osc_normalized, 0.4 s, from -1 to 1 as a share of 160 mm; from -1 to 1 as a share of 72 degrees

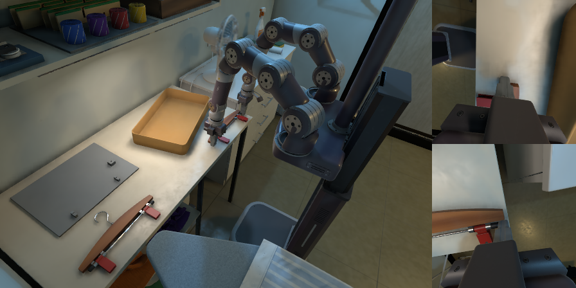R 422 -249 836, 1 -2 -100, -1 -100 2, 0. L 426 77 835, 0 2 -100, 100 -2 0, 0. Base. Camera 0 912 1678, 33 -67 -67, -86 -51 8

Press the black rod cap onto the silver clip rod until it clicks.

[0.000, -0.094, 0.170, 0.000, 0.000, 0.000, 1.00, 0.002, 0.093, 0.168, 0.000, 0.000, 0.000, 1.00, 0.000, 0.000, 0.000]
